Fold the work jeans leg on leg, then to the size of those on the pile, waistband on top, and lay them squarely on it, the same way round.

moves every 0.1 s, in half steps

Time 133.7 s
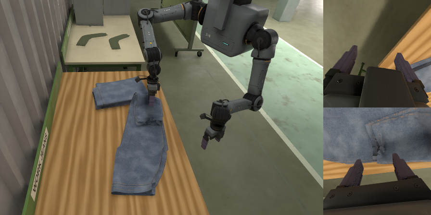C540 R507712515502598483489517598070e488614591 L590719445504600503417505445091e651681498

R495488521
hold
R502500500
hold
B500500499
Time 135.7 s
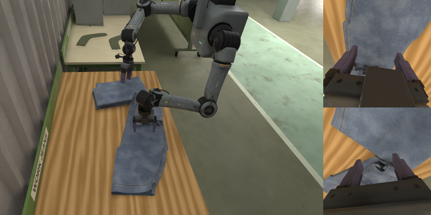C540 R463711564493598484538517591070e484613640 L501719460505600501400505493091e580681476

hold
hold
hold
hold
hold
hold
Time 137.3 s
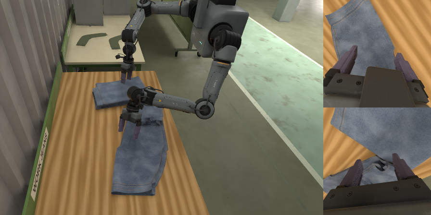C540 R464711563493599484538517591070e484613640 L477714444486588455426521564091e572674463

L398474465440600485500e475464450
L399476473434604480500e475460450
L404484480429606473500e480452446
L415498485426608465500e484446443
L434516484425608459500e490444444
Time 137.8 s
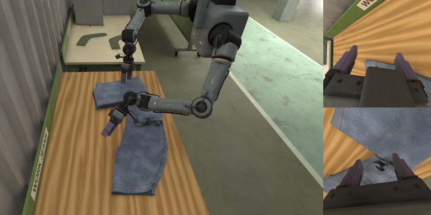C540 R464711563493599484538517591070e484613640 L451710437447560440513576564091e565662449

L457534479424608454500e496440443
L484552471427606449500e502436444
L514568460432602443500e504434446
L532578458442594441500e498438457
L532576472458582443500e479448475
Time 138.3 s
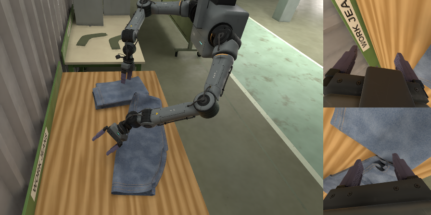C540 R464711563493598484538517591070e484613640 L448725428428560465570562464091e564645435

L515558494473566450500e459454492
L499536508484550457500e443460504
L499520504488542460500e442462508
L516512486486540457500e444460508
L545508454485544453500e457454504
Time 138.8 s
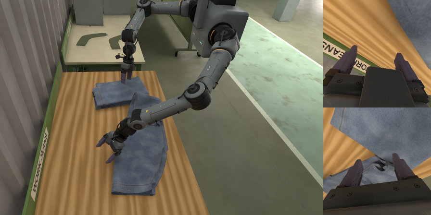C540 R464711563493599484538517591070e484613640 L452735427447583485558523422091e551634435

L573504428487546452500e474452496
L598498413491544452500e489456490
L608488411494540457500e498460488
L605480419500534462500e501462490
L595474429503528468500e501468490
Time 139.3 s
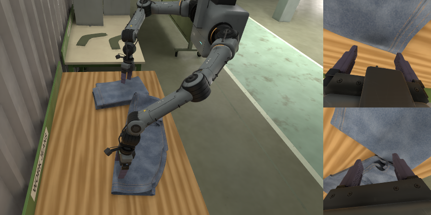C540 R464711563493598484538517591070e484613640 L477733405480598493527498404091e548622432

L586472440504520472500e503476492
L574472452505514479500e501476492
L558474464506512485500
L545478472506508489500
L531486482503504490500
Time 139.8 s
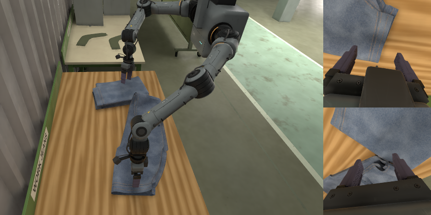C540 R464711563493598484538517591070e484613640 L495725392498600499512499401091e550616430

L515492492
L504496499500502498500
L500500500
hold
hold
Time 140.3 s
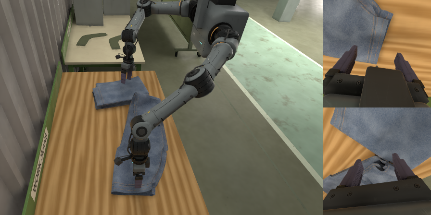C540 R464711563493599484538517591070e484613640 L497724392500600500511500401091e549615430

R500502500 L502502500
R500512500e500512500 L502512500e502512498
R500528500e500528500 L500528500e500528500
R502540500e500540500 L500540500e500540500
R500542500e500542500 L500544500e500542500
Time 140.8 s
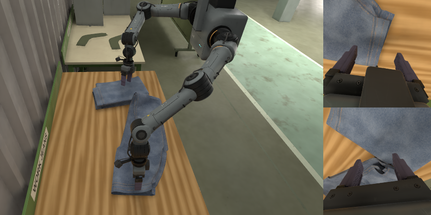C540 R464717563493599484538517591070e484618640 L497730392500600500511500401091e549621430

R500538500e500540502 L500538500e502538498
R500524500e500526502 L500524500e502526498
hold
hold
hold
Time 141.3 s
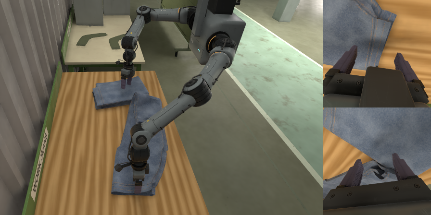C540 R464722563493598484538517591070e484624640 L497735391500600500511500401091e549626430

hold
hold
L500506498500500500497
L503510496500502500500
L503514496
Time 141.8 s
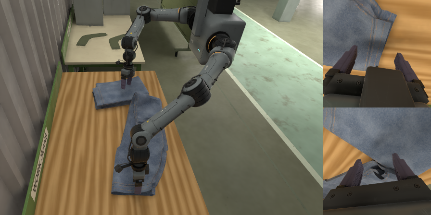C540 R464722563493598484538517591070e484624640 L497736391500600500511500401091e549627431

L503518496500502500500
L503520496500504500500
L504522499500504500493
L503524496500504502500
L503524496502504502493
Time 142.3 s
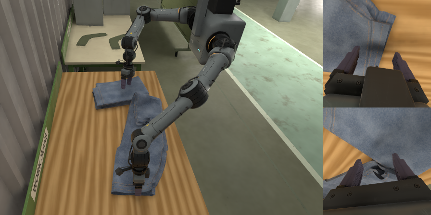C540 R464722563493599484538517591070e484624640 L498742390500600500507500400081e547632433

L500524498502504500500
L500524500502502500493
L500524500
L500524498502500500493
L500522498
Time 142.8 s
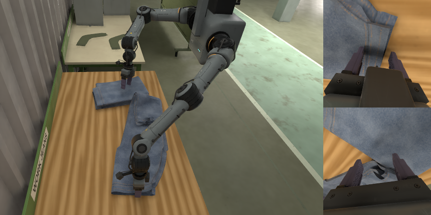C540 R464722563493599484538517591070e484624640 L499749390500600502505502400060e544639437

L498518502502500500496
L500516500
L500514498502500500500
hold
L502510502498500500493
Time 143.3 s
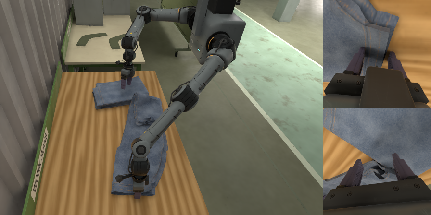C540 R464722563493598484538517591070e484624640 L498751390499600505505505400057e541644441

L501510504
L501508504498500500493
L501510506
L501510504498500500493
L501510506
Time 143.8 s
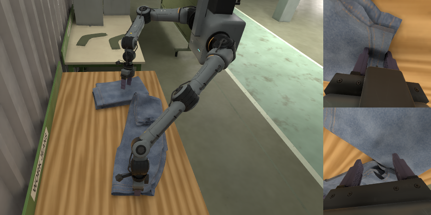C540 R464722563493598484538517591070e484624640 L498751391499600505505505400038e542643441

L501510504496500499493
L503510507
L503510509498500500493
hold
L503510509498500500493
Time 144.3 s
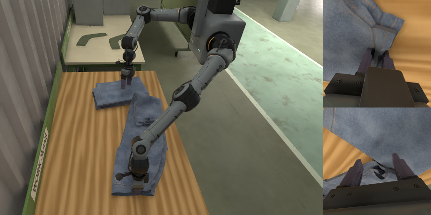C540 R464722563493598484538517591070e484624640 L498751392499600505505505400027e543642439

L502510510
L503512509498500500493
L502512510
L502512512500500500493
L502512514
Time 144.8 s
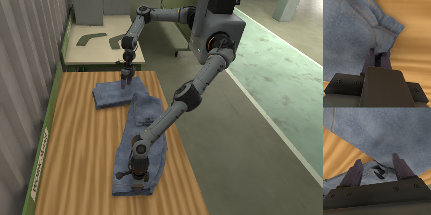C540 R463722563493598484538517591070e484624640 L498751393499600504506504400015e544640437

L504512515500500498494
hold
hold
L502512510
L502512510502502500495
hold
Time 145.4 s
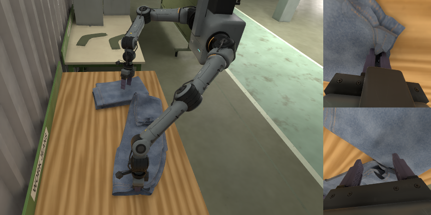C540 R464722563493598484538517591070e484624640 L498751393500600503505503400013e544640437

hold
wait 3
L503502505502500500511
L504492499504500501531
L503490490506500499500
L502490486506500499540
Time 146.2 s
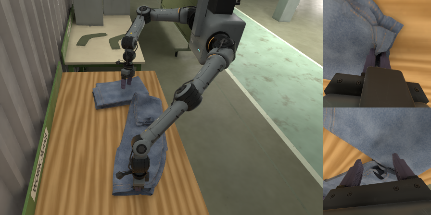C540 R464722563493599484538517591070e484624640 L499750392500600506505506400013e543640438

L500492486504500501540
L502494486504500501536
L501496490504500501500
L499500496504500501500
L498502498
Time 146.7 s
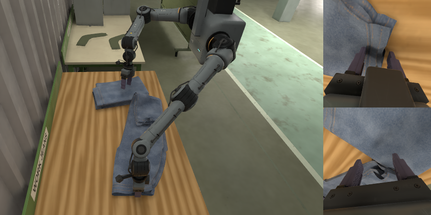C540 R464722563493599484538517591070e484624640 L499748390499599510505511401057e541645442

L500504500
hold
hold
hold
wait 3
L499506504
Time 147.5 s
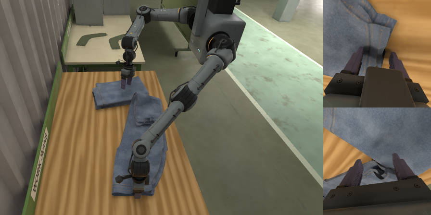C540 R464722563493599484538517591070e484624640 L499749390499599511505511401063e541646443

L499514506
L499518506
L501518504
L500510502
L500506502500500500492
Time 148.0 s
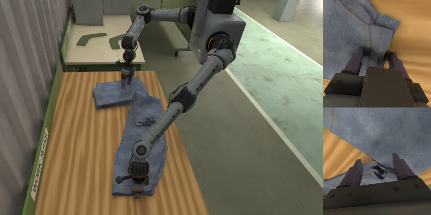C540 R464722563493599484538517591070e484624640 L499752390500599510505510401062e541648444

hold
L499506504502500500500
L501506506504500501500
L501506508504500501492
L501506510506500501500
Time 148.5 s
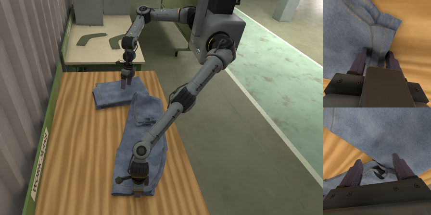C540 R464722563493598484538517591070e484624640 L498752391499599512506512401048e541649445

L502506510506502501492
L502506512508502501500
L500506512508500501492
L500508514508500499500
L500508512510500499492
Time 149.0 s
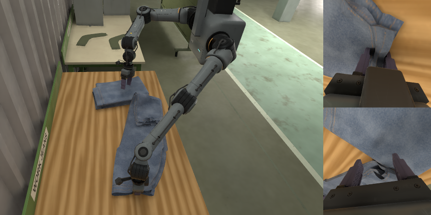C540 R464722563493598484538517591070e484624640 L498751392499598517505517402034e542651445

L500508514512500502500
L502508514510500501492
L502510516508500499500
L502510514504500499492e505496493
Le501490494
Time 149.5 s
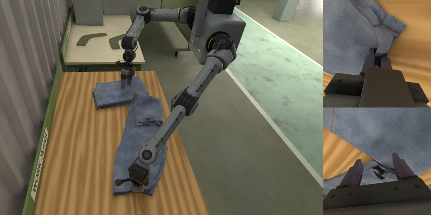C540 R464722563493598484538517591070e484624640 L498751394499597524505524403016e544653444

L502510510502500500493
hold
L503510509500500500494
hold
hold
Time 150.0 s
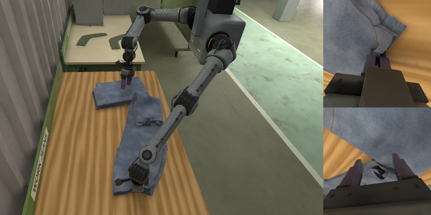C540 R463722563493598484538517591070e484624640 L498751394498597525505525403013e544652443

hold
L503512507500500500495
hold
hold
hold
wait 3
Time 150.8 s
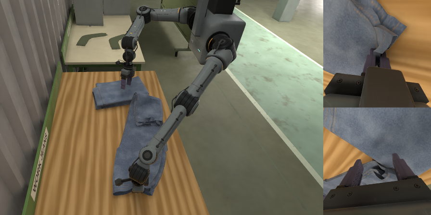C540 R464722563493598484538517591070e484624640 L498751394498597525505525403013e545652444

L502506502494498501500e487472494
L502498502490500501500e483446481
L504492501486502498500e489444478
L504486499484500496492e497448477
L503482496482500497500e504454474
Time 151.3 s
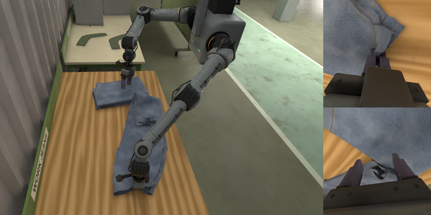C540 R464722563493599484538517591070e484624640 L498749393498599514506514401012e543641439

L501484492480502497500e509464479
L502488488480500497500e513476484
L500492484480498499500e515482484
L501492478478498499500e514486486
L500492470476500498500e509490491
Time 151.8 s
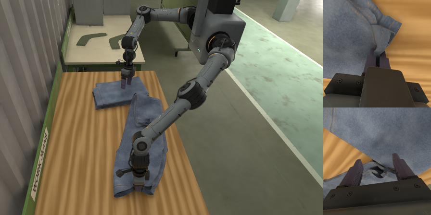C540 R464722563493599484538517591070e484624640 L499746390500600495506495400011e546634434

L501494466476500498500
L501494464478498499500
L502496462478498499500
L502496460478498499500
L502496460478498499500
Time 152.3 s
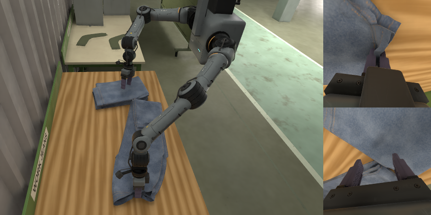C540 R464722563493599484538517591070e484624640 L499745380502597475507474404011e546633433

L502496458480498499500
L503496456482498499500
L502496458482498499500
L501496464484500498500
L500498470488500498500
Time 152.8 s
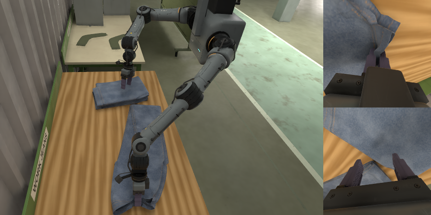C540 R464722563493599484538517591070e484624640 L500744369504592460508460409011e544636436

L499498480
hold
hold
hold
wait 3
R506498499500498500500 L500486500
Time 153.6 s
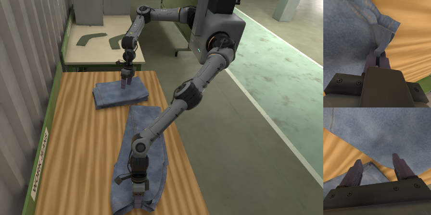C540 R464722563493599484538517591070e484624640 L500744368504591459508459409011e543638437

R514496500502496500500 L500472502e517474478
R520494501504496503500 L500464502498498500500e524472477
R522494501504496503500 L499462504
R524494502504496503500 L497458508500498500500
R524494500504494503500 L497454510
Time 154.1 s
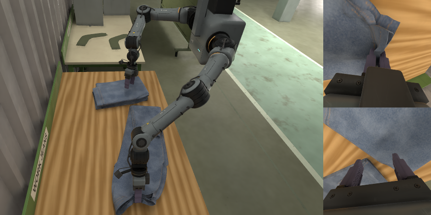C540 R469721564492599487535515593070e484623640 L500735370504591458509458410011e548630431

R529494498504494503500 L498452512500498500500
R531496498504494501500 L498450514
R532496501504492501500 L498450516
R532496501506492503500 L495448518502498500500
R533496497506492503500 L496446524504498503500
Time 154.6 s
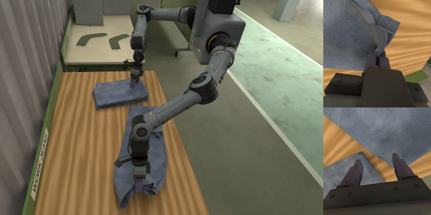C540 R478719564491599491527512596070e484622639 L499721375504591460510459409011e554620427

R533498495506492503500 L496444528504500503500
R535500495506492503500 L495444532504500503500
R535500497504492503500 L495442536506500503500
R535500495501490504500 L494440542506500503500
R535502493501488506500 L493440546506500503500
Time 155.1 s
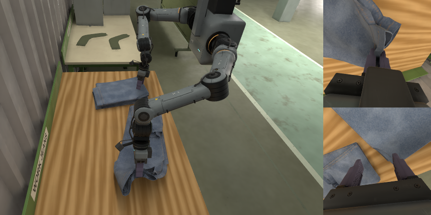C540 R488719563488599493518509598070e483622635 L498705385501593464511464408011e563613423

R534504491501488508500 L495442550506500503500
R534506491499488508500 L494446552508500503500
R534506489499488506500e499502478 L494450556508500503500
R532508489501488506500e498502471 L493456558508500503500
R530508486501490508500e499506467 L493460560508500503500
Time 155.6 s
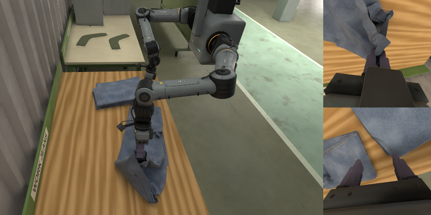C540 R497721560482598491506510599070e483624629 L497692399498595469513470405011e568608422

R532510487499490508500 L493464564510502503500e508482499
R532510487499488506500 L492466568509502505500e506472501
R528510486499490506500 L491466572509500505500e502472502
R526512486501490506500 L493466576509500505500e497476504
R526512486501490506500 L492470578509502505500e499474504
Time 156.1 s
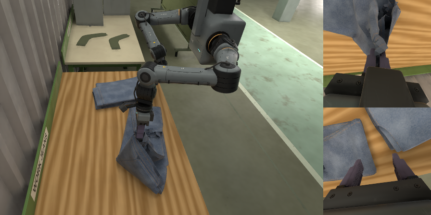C540 R505724556476597489496510599070e483627620 L495683419493597477513478403011e569602422

R524512487499492506500 L492474578510502503500e497478504
R524512487499492504500 L492476578512500504500e493478505
R520510489499492504500 L492480580511500506500e493482505
R518510489499494504500 L492484578509502505500e489486506
R518510490499494504500 L492492578510502503500
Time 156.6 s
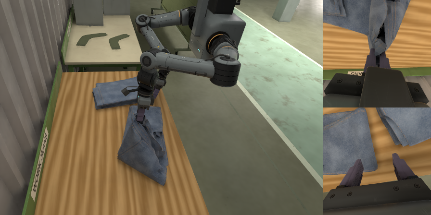C540 R511727553473595487488511599070e484630613 L493678441488598486513488402011e567596423

R513508492499494504500 L491496575512502502500e478484511
R507504493 L493502576512502498500e472478514
L493506574513500496500e467482515
L493510574513500496500
L495514574511502496500
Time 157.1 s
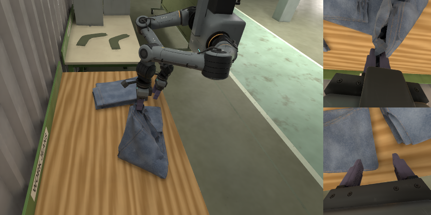C540 R513728552472595486486511598070e485631610 L491680461491600497512498401011e559592427

L495518572511502496500
L494518570513500496500
L494520568513500496500
L494520566511502496500
L495520562511502496500e467502519
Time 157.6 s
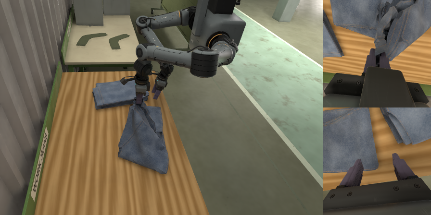C540 R513728552472595486486511598070e485631610 L490685478495600506511507401011e549594431

L495520558511500496500
R500500500 L496522554511500496500
L494522552510502498500
L495522548509500497500
L497522544507500495500
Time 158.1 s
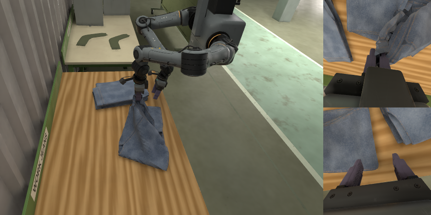C540 R513728552472595486486511598070e485632610 L488692495500599516512516402011e541597436

L498524540507500493500
L496524538507500495500
L497526534505500497500
L498526530505500497500
L498522528505500497500
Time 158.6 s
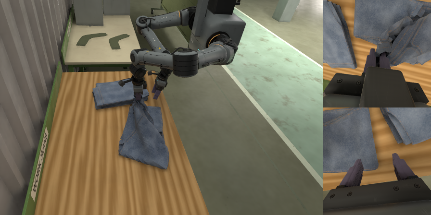C540 R513728552472595486486511598070e485632610 L488699504504598521512520403011e534602441

L499518522505500497500
L500512514
hold
hold
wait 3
L498498500500500498500
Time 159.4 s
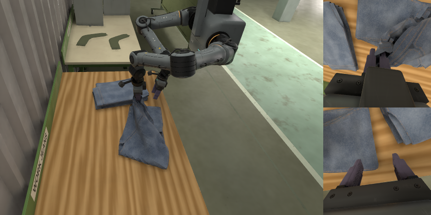C540 R513728552472595486486511598070e485632610 L488701507505597522513521403011e532604442

hold
hold
hold
hold
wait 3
R500500498494498499500
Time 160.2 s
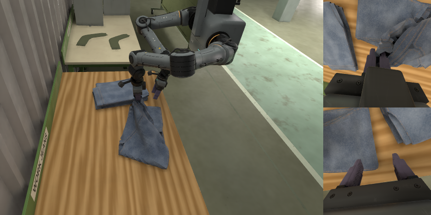C540 R513728552472595486486511598070e485632610 L488701506506597522513521403011e531604443

R501498496488494500505
R503496496482494501500
R505496495476492500508
R505494493474490500500
R505492493472490500508
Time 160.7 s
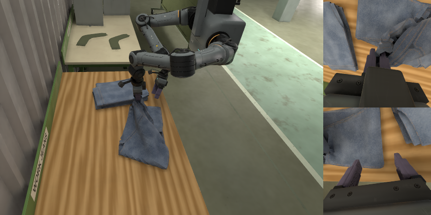C540 R514727550474590465479530593082e484633626 L488701507506597522513521403011e531604443

R505492493470490500500
R505490493468488499504e519510602
R505488491468488499500e531526604
R503488490468488499503e540538597
R503490492468490499500e544540585
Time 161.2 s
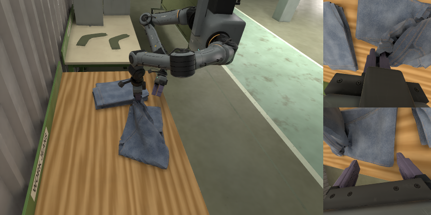C540 R515724548480576439470555578089e490638651 L488701506506597522513521403011e531604443

R503490492467490501503e546540572
R503488494469490502500e547538562
R503490494474492500500e543532551
R503492496478492501500e531522533
R503494496482494501500
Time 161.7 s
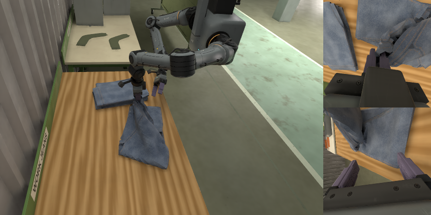C540 R516722547485559421464571560092e501647666 L488701506506597522513521403011e531604443

hold
L500498500
hold
R500500500
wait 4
L499506508
L498514516500500502500
